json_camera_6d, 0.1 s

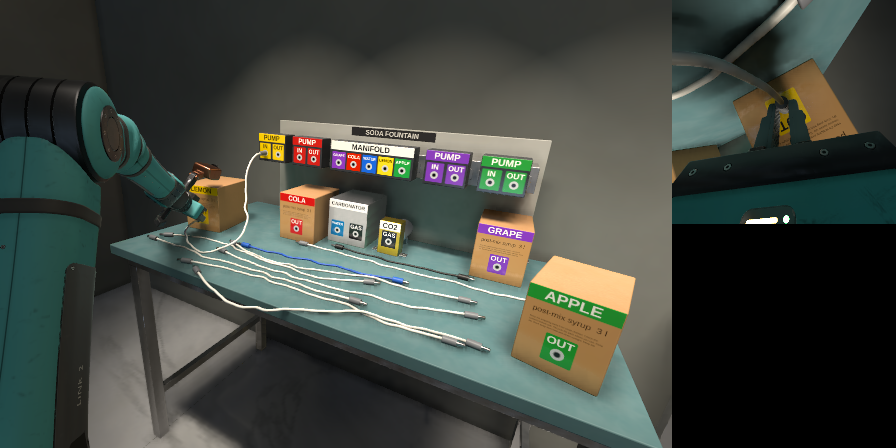R -467 -25 1149, 4 33 94, -89 -41 18, 13. Base. Camera 1198, 6 -95 -31
{"arm": {"position": [-0.467, -0.025, 1.149], "rotation": [-0.448, 0.851, -0.273, -0.893, -0.411, 0.184], "gripper": 0.013}, "base": [0.000, 0.000, 0.000]}

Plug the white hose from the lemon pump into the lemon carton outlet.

{"arm": {"position": [-0.468, -0.026, 1.154], "rotation": [-0.253, 0.915, -0.314, -0.946, -0.165, 0.280], "gripper": 0.000}, "base": [0.000, 0.000, 0.000]}
